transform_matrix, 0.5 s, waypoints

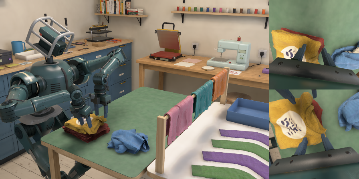R 417 -130 873, 0 31 -95, 100 -1 0, 47. L 415 1 879, 2 -2 -100, 100 -2 2, 54. Base. Camera 1351 -1102 1534, -51 79 -33, 84 54 0
right matrix: 0.010 1.000 0.002 0.417 0.950 -0.010 0.313 -0.130 0.313 -0.001 -0.950 0.873; gripper: 0.047
left matrix: 0.016 1.000 0.022 0.415 1.000 -0.016 -0.017 0.001 -0.017 0.023 -1.000 0.879; gripper: 0.054
base: 0.000 0.000 0.000

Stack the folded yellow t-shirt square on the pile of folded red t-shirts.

right matrix: 0.010 1.000 0.004 0.431 0.950 -0.011 0.312 -0.187 0.312 0.001 -0.950 0.940
left matrix: 0.152 0.982 0.110 0.457 0.985 -0.140 -0.103 0.052 -0.086 0.123 -0.989 0.942
